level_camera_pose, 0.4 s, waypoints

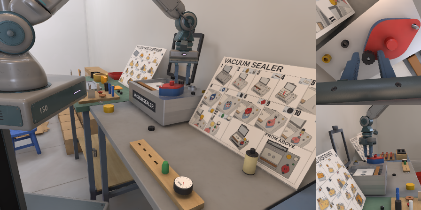R 103 174 834, 0 100 0, -100 0 4, 33. Camera 337, 1 32 95, 100 -3 0
R526544458500600500400500504033

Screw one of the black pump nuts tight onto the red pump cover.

R526544459500600500435500424033
